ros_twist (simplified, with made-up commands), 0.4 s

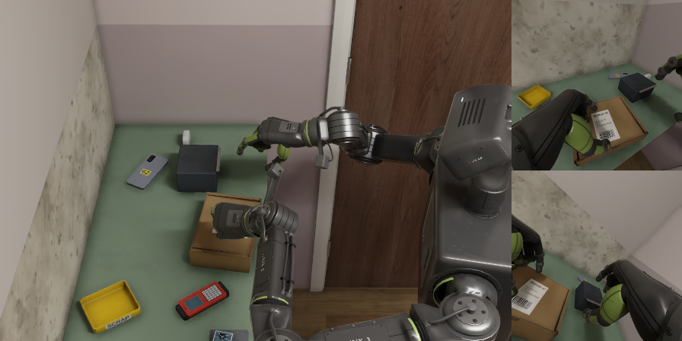R 481 -206 948, 51 -3 -86, 86 -1 51, 39, tips 15 9 124, 15 84 125, 7 43 74, -10 40 66, -22 39 60. L 500 -79 881, 3 -59 -81, -100 -3 -2, 41, tips 14 -8 124, 15 -85 125, 6 -44 74, -10 -40 66, -22 -39 60. Base. Camera 262 917 2001, 14 -71 -69, -98 -19 0

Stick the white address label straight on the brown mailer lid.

right_twist: {linear: {x: 0.000, y: 0.002, z: 0.001}, angular: {x: 0.00, y: 0.00, z: 0.00}}
right_gripper: {position: 0.039}
right_thumb: {thumb_x: 0.000, thumb_y: 0.000, thumb_z: 0.000}
right_index: {index_x: 0.000, index_y: 0.000, index_z: 0.000}
right_middle: {middle_x: 0.000, middle_y: 0.000, middle_z: 0.000}
right_ring: {ring_x: 0.000, ring_y: 0.000, ring_z: 0.000}
right_little: {little_x: 0.000, little_y: 0.000, little_z: 0.000}
left_twist: {linear: {x: -0.002, y: 0.131, z: 0.121}, angular: {x: 0.00, y: 0.00, z: 0.00}}
left_gripper: {position: 0.040}
left_thumb: {thumb_x: 0.000, thumb_y: 0.000, thumb_z: 0.000}
left_index: {index_x: 0.000, index_y: 0.000, index_z: 0.000}
left_middle: {middle_x: 0.000, middle_y: 0.000, middle_z: 0.000}
left_ring: {ring_x: 0.000, ring_y: 0.000, ring_z: 0.000}
left_little: {little_x: 0.000, little_y: 0.000, little_z: 0.000}
cmd_vel: {linear: {x: 0.000, y: 0.000}, angular: {z: 0.000}}
